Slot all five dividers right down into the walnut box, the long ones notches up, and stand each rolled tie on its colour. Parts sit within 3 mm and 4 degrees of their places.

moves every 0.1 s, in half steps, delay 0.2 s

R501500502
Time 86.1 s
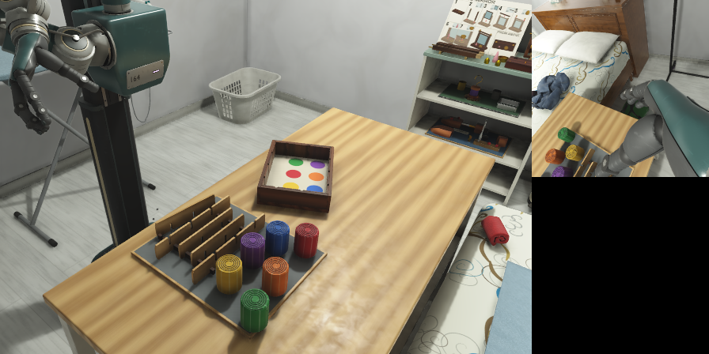C535 R414576415572566479460515409096t515488623i521606624m504606625r487607622l472604602e312545473

hold
Ri501500500r500489501l500498501
R503498503i502500500m501500500r500458494l502476507
Ri502500500m502500500r502437467l506446496
Rm502500500r503450448l507439468
Rl505462455
Rl501489465
Rl500500486
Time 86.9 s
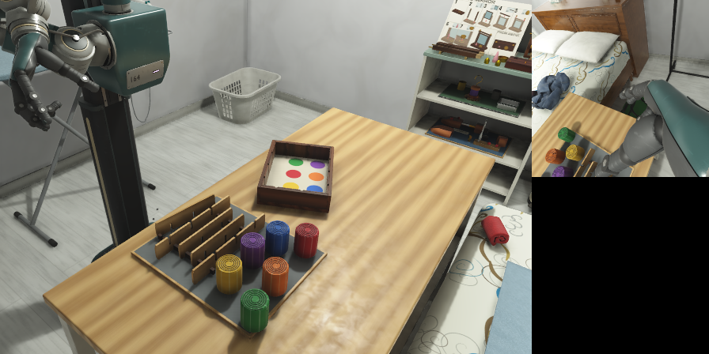C535 R415576416573566479460515410096t515488623i523605624m506606625r489543590l477549597e312544473

Ri500498501r500500495l500501494
R501498502t500506501i500491501m500494500
R501496502t500511501i500486501m500488500
Rt500511501i501488500m500488500
Rt500512500i501490500m500488500
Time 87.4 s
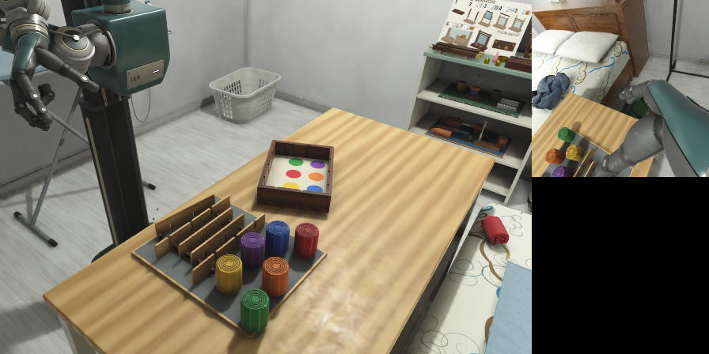C535 R414576416573566479460515409096t515489623i523602625m506605625r490540567l478539561e312544473

Rt500513500i500489500m500488500
Rt500512500i500488500m500488500
Rt500513500i500489500m500488500
Rt500511500i500488500m500488500
Rt500510500i500487500m500488500
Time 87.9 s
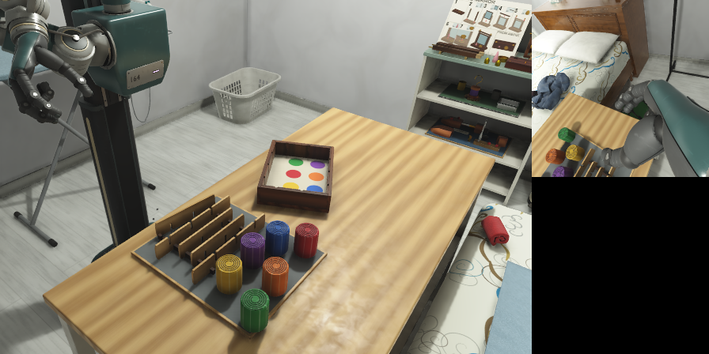C535 R414575415573566479460515410059t515509624i524582626m506584625r490540566l478539560e312544473

R504498505t500509500i500487500m500488500
Rt500509500i500494500m500489500
Rt500510500i500495500m500495500
Rt500500499
Rt501506498i499494498m500496498r500501498l500500499
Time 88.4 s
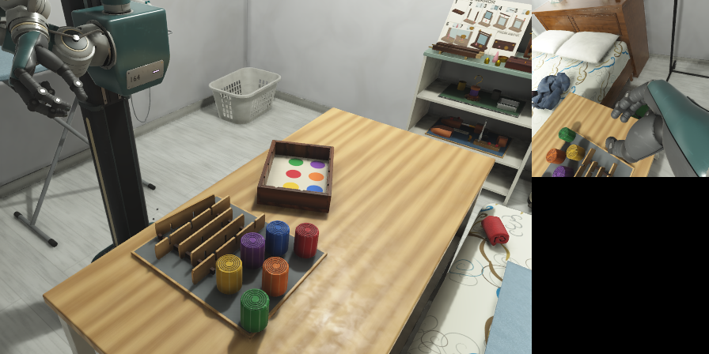C535 R415575416573566479460515409025t515524624i524564626m506566626r490540566l478539560e312544473

Rt500502500i500500499m500498500r500501500 B500500502
Rt500505499i500498499m500497499r500500499 B503502511
Rt501513497i499495499m500495498r500500498l501501498 B507504527
Rt502522492i498489496m500489495r500500497l501501497 B513507545
Rt502520492i498490496r500500497 B516509560
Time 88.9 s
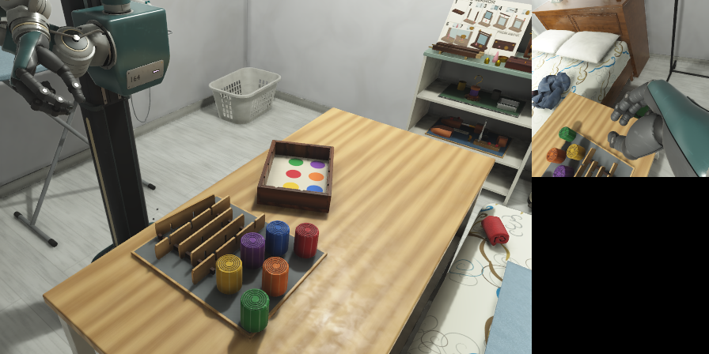C535 R416575416573565480461515409014t515531624i524560625m506561625r490540566l478539559e313544472

Rt499492503i501505502m500504502r500500502l500499502 B519511568
Rt499487505i501508503m500509504r500500502l500500502 B519511571
Ri501507502l500500502 B518511566
Rr500500501l500500501 B515509557
B511507543
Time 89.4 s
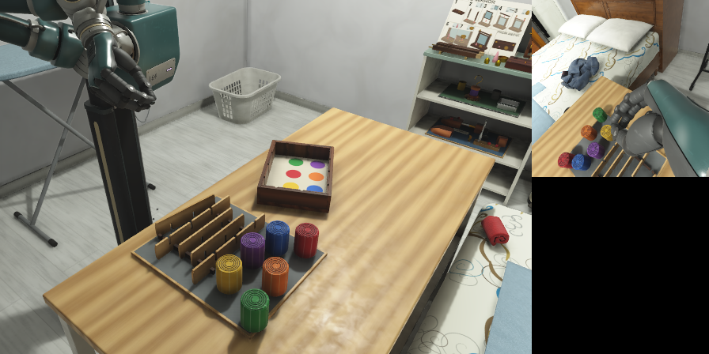C535 R452575423575566495480515403005t515538622i523558625m506558624r490540565l479539559e339544457

B506504525
Rt500499500
hold
hold
hold
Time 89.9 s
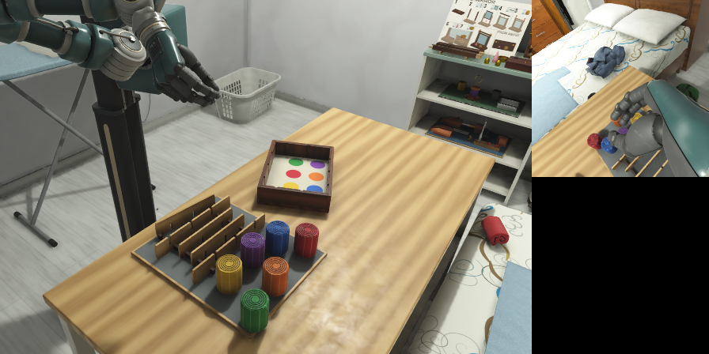C535 R474575432575566505493515401014t515533624i523562625m506562625r490540566l479539559e357544451

hold
hold
R500502500498498501500
R499512492496496506500e499514492
R497526479492492512500e502528479
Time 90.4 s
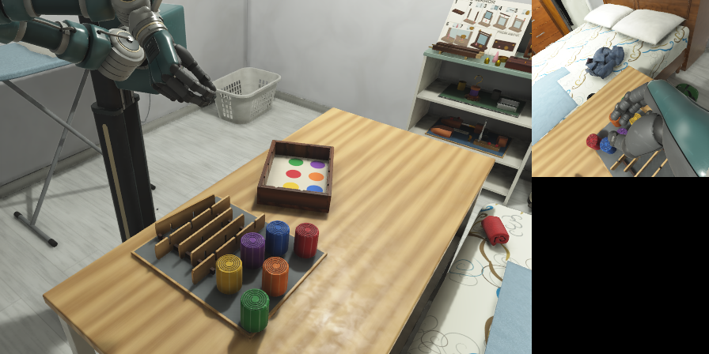C535 R473575432575566505493515401015t515532624i523562625m506562625r490540566l479539559e357544451

R500544470487486519500e505544467
R501562462482478528500e510556458
R505580461476472535500e518566451
R507594462473466543500e527572447
R514606468469460549500e537576444
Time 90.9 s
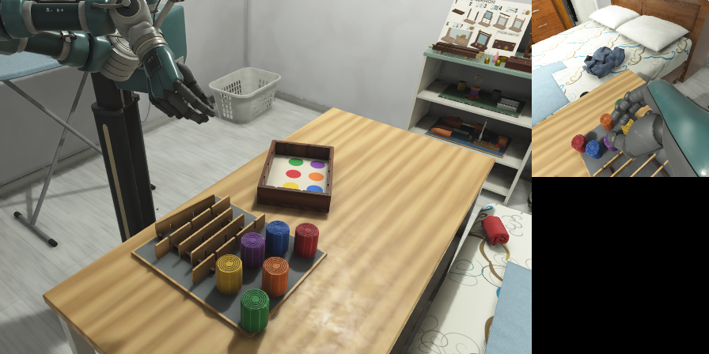C535 R472584425566575506502506400015t515532624i523562625m506562625r490540566l479539559e358552445

R520612476466456552500e546574447
R524610485464452553500e555568452
R527604492464450553500e559562456
R528594499464450553500e564554461
R528580503465452548500e562542468
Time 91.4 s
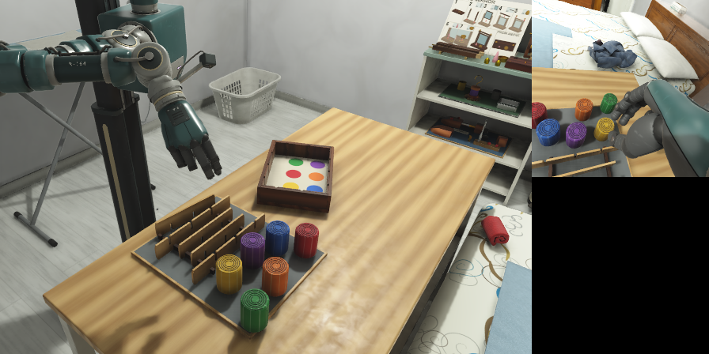C535 R475611417528596499539488409015t515532624i524562625m506562625r490540566l479539559e369571431

R525564507468456542500e552532475
R520546506473464534500e545522482
R514530507480474524500e532516488
R508516503487484515500
R502506504
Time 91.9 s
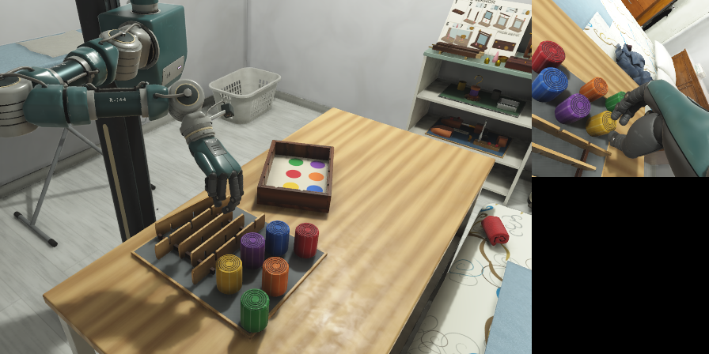C535 R480631416494597475576489436015t515532624i524562625m506562625r490540566l479539559e384581424

hold
hold
hold
hold
hold
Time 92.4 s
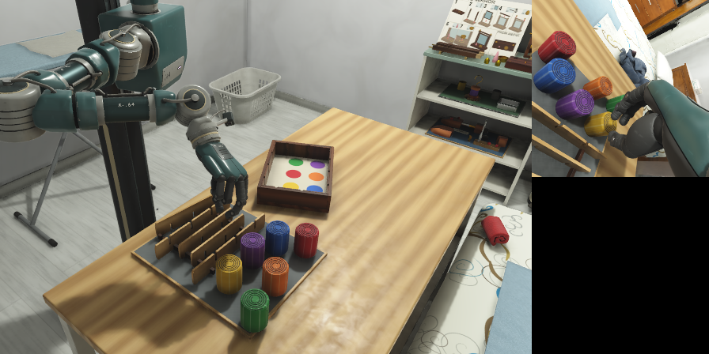C535 R481633416490595469581490442015t515532624i524562625m506562625r490540566l479539559e387583423

hold
R496498502
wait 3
R497502503
R496506502
R494518501
R491530500
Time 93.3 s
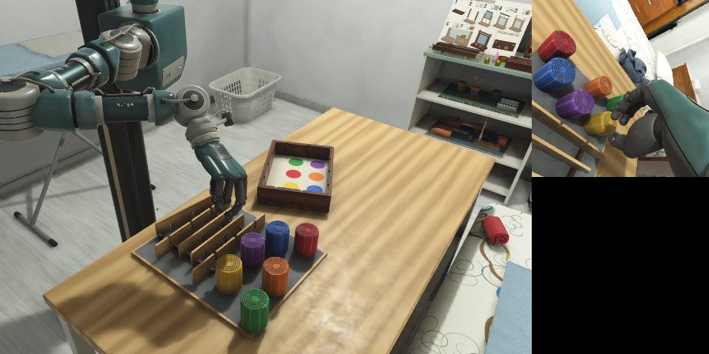C535 R481633416490595469581490442015t515532624i524562625m506562625r490540566l479539559e386582423

R489538500
R489542500501502502500
R494544501
R496546502
R497544503
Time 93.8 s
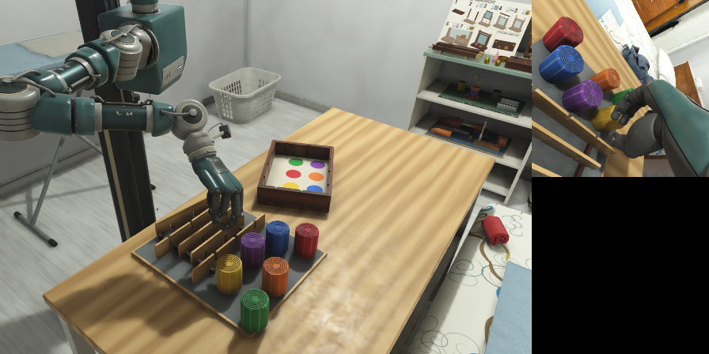C535 R479641415489595469581490442015t515532624i524562625m506562625r490540566l479539559e386582423

R497544503
R499544503
R499544503
R500542504
R499536503
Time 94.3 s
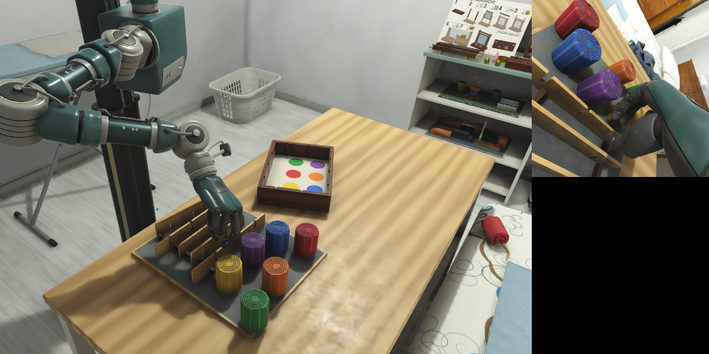C535 R478654415488595470580491441015t515532624i524562625m506562625r490540566l479539559e388584422

R499524503
R499512503
hold
hold
hold
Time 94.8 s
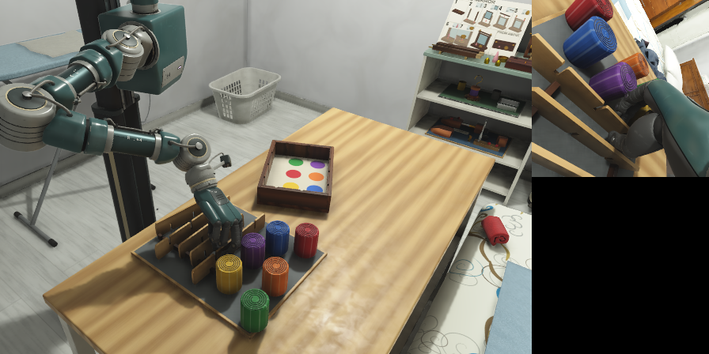C535 R478661415488595470581491441015t515532624i523562625m506562625r490540566l479539559e391586422

Rt502516497i497489496m498490495
Rt503518495
Rt503518495i498489496m499490495
Rt503520492i499490495m500490494
hold
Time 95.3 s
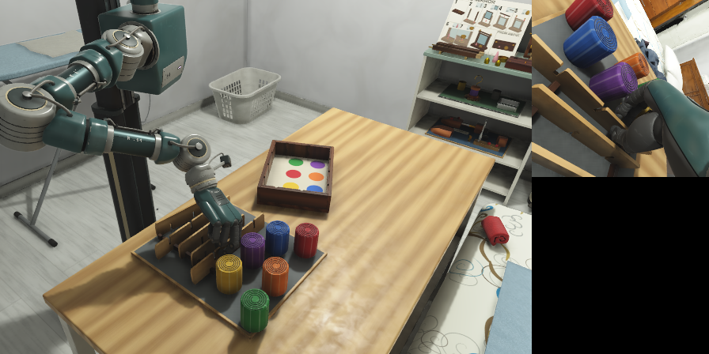C535 R478661415488595470581491441001t516540623i521556623m504556622r490540566l479539559e391586422

hold
Ri500490496
Rm502491495
Rt503520491
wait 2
R499490503
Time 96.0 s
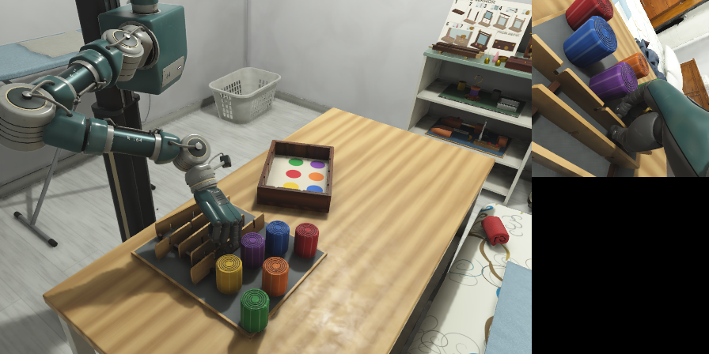C535 R478661415488595470581491441000t516541623i522556623m504555622r490540566l479539559e390586422

R499478503
R502450504500498500500
R503424507501492502500
R510408517504480505500
R516408532509466509500
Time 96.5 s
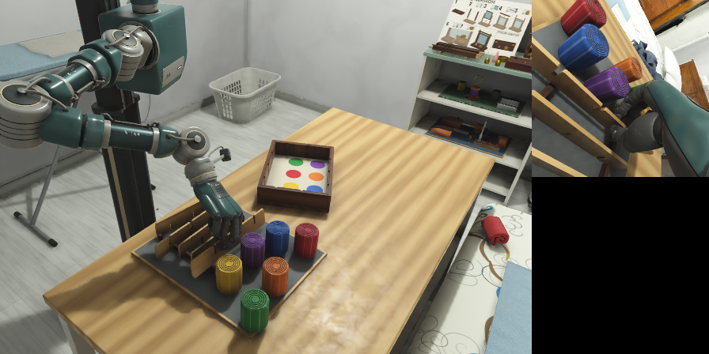C535 R479654415489595470581491442000t517541623i522556623m504555621r490540566l479539559e389585422

R527428545514450511500
R533452555517438514500
R535476559517432514500
R536490561518430512500
R535500563518430512500
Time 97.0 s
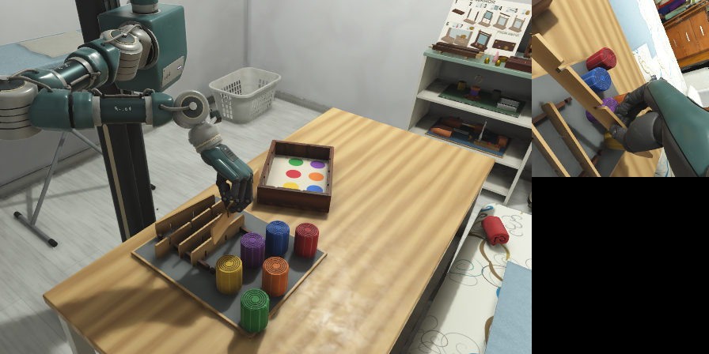C535 R484637424490596475596502472000t517541623i522556623m504554621r490540566l479539559e386582423

R534500562517430510500
R535500563517428508500e549514487
R536500561516428506500e558512487
R536500563516428506500e568514490
R534500562515428504500e574520494
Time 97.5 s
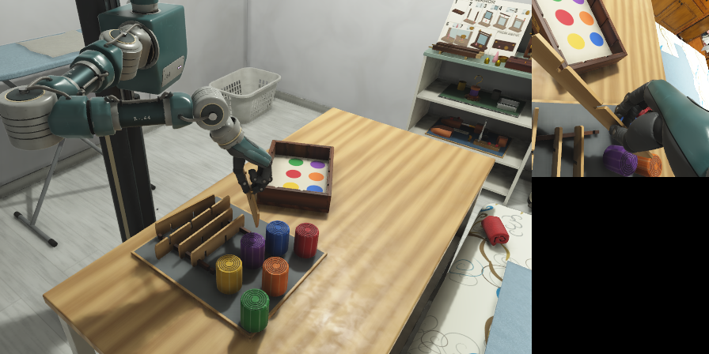C535 R494636441494599485591511540000t517541623i522556623m504554621r490540566l479539559e395585421

R534500562514428502500e577520496
R534500562513428501500
R535500563513428499500
R535500563513428499500
R534500562512428497500
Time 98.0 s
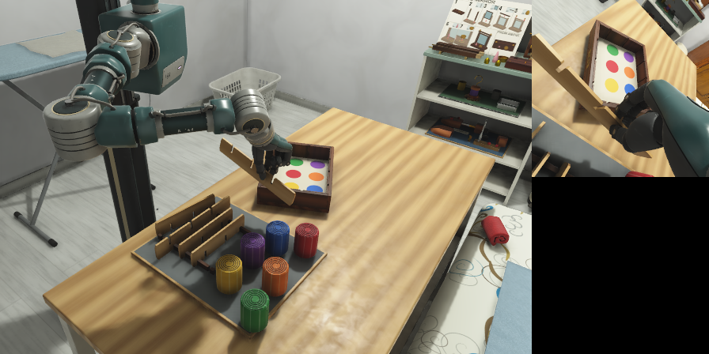C535 R503636456498600495549505587000t517541623i522556623m504554621r490540566l479539559e415590420

R536498561513428494500
R536498561512428492500
R534500562510428493500e600512539
R534500562509428491500
R535500563509428490500
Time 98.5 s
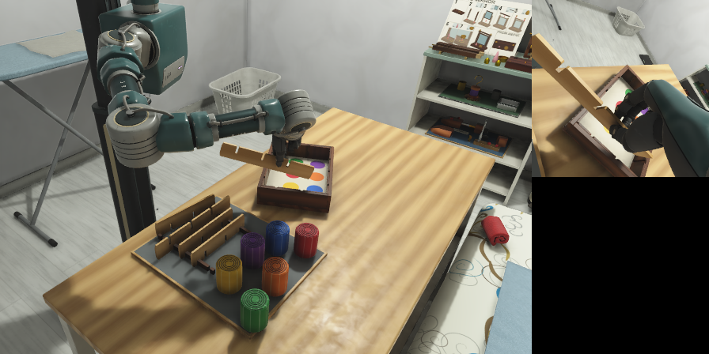C535 R513636472502600506488494599000t517541623i522556623m504554621r490540566l479539559e439596426

R534500562508428488500
R536500561507428486500
R536498561506430484500e581498565
R535500563508430483500e577480564
R534500562507430482500e571458562
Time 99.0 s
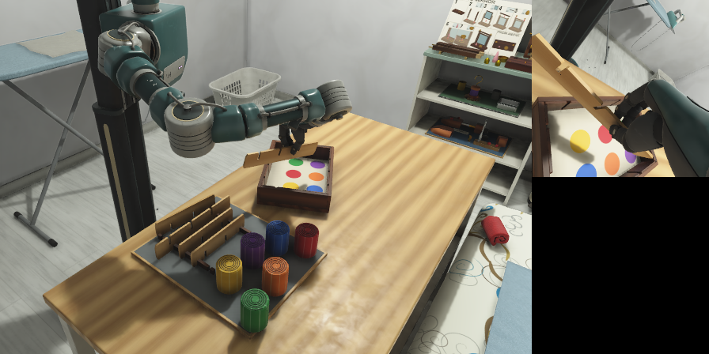C535 R522637488505599516430492571000t517541623i522556623m504554621r490540566l479539559e463598440

R533504560504432481500e562456562
R531518554504438481500
R526536548503446483500
R516538532501464488500
R508526518501480493500
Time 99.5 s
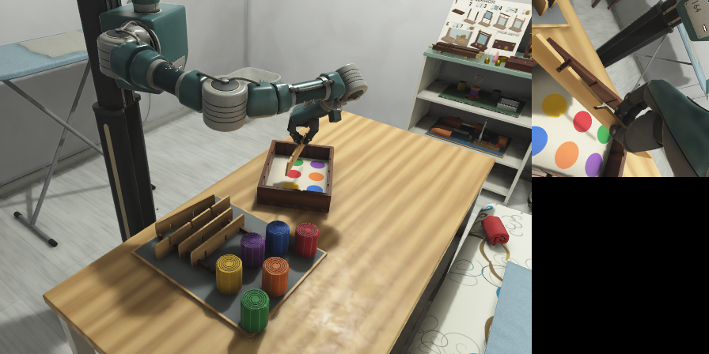C535 R531639502508596525402503521000t517541623i522556623m504554621r490540566l479539559e479591456

R501512506
R499504503
hold
hold
R502506499498500496500
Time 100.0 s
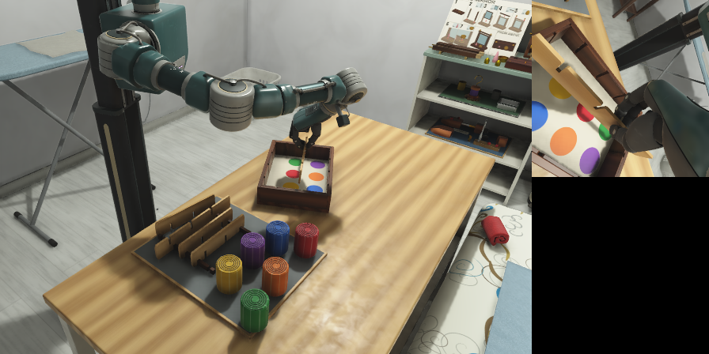C535 R533644505509596527401507508000t517541623i522556623m504554621r490540566l479539559e482594461

R507514495496500495500
R508516492
R505512496498500496500
R499510498
R498510501
R501508502
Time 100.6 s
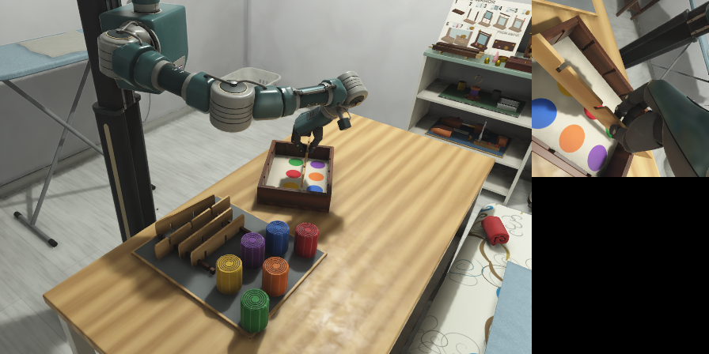C535 R535647504511596525401510508000t517541623i522556623m504554621r490540566l479539559e482595461

R503504503
R497502503
R493502503
R496502502
R503502501
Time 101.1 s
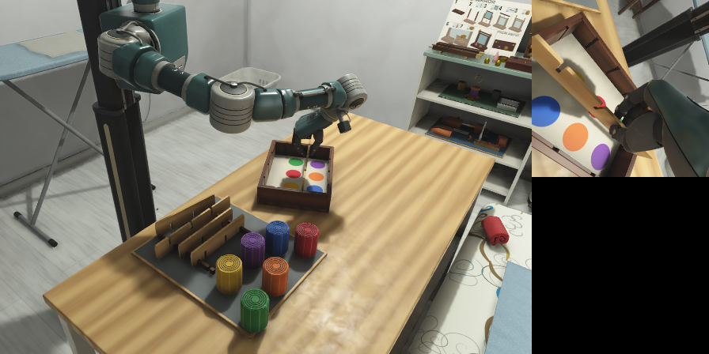C535 R535649504512596525401510508000t517541623i522556623m504554621r490540566l479539559e482596461

R501504502
R496504502
hold
hold
hold
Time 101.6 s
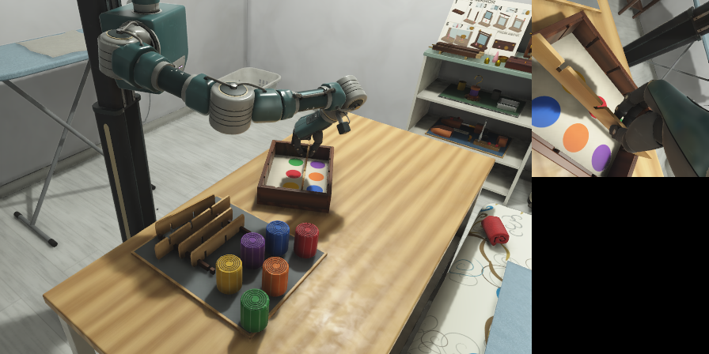C535 R535650504512596525401510508000t517541623i522556623m504554621r490540566l479539559e482596461

R497502503497500499500
R497508503497500497500
R497522503e501504502
R499534503
R499538503
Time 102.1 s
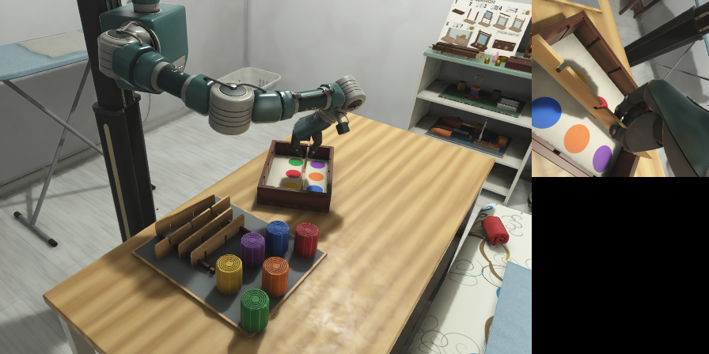C535 R534650504513596524401511507000t517541623i522556623m504554621r490540566l479539559e482596461

R499538503
R497528503
R497516503
R499506503
hold
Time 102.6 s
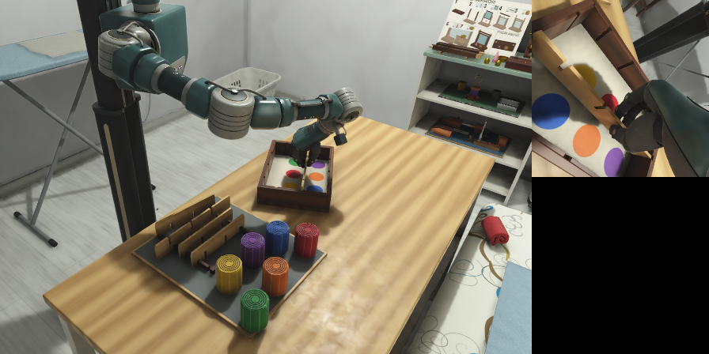C535 R535658504513596524401512508000t517541623i522556623m504554621r490540566l479539559e482600462

hold
Rt499501498i500505500m500507501
Rt498491499i499505500m500505499
Rt499492499i499505500m501505500
Rt499489500i499505500m500507501
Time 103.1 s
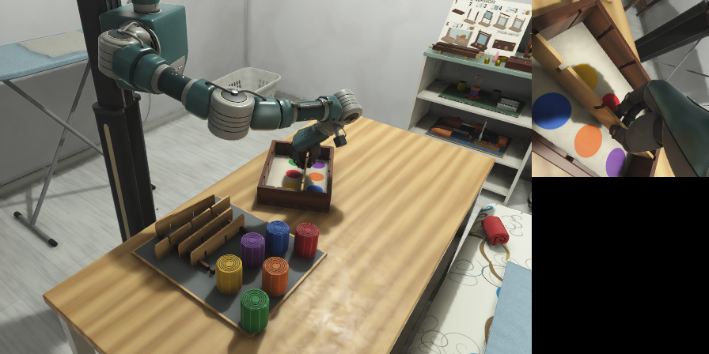C535 R535660504513596524401512508002t517540623i522558623m504557621r490540566l479539559e482600462

Rt499495501i500505500m500505503
R498500501t498499501i500502501m499501502
Rt498501502i500498501m499498502
Rm500498502
Ri500499501m500500502
